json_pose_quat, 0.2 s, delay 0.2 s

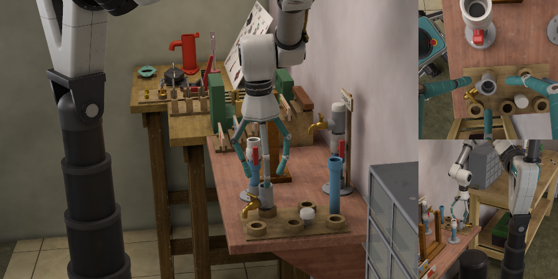R 285 -344 907, 6 1 -100, 45 -89 1, 65, tips 0 -39 200, 34 20 200, -34 20 200. Base. Camera -636 -1492 1550, 52 78 -35, 82 -57 -5
{"arm": {"position": [0.285, -0.344, 0.907], "rotation": [0.001, 0.973, 0.230, 0.030], "gripper": 0.065, "thumb": [0.000, -0.039, 0.200], "index": [0.034, 0.020, 0.200], "middle": [-0.034, 0.020, 0.200]}, "base": [0.000, 0.000, 0.000]}

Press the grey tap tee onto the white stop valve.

{"arm": {"position": [0.285, -0.345, 0.897], "rotation": [0.002, 0.972, 0.234, 0.029], "index": [0.034, 0.020, 0.199], "middle": [-0.033, 0.020, 0.200]}}
